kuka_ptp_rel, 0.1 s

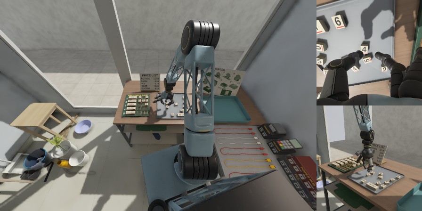R joints 17 42 9 113 -9 24 -60, 655 -98 72, 3 3 -100, 53 84 4, 33, tips 0 -29 176, 30 125 157, 0 27 178, -30 124 157. Torso joints 563. Camera 12 181 908, 60 -18 -78, -29 -96 0

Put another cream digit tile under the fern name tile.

PTP_REL {A1 -0.09, A2 0.26, A3 -0.39, A4 0.12, A5 -0.09, A6 -0.47, A7 0.22}
GRIP(32.6)
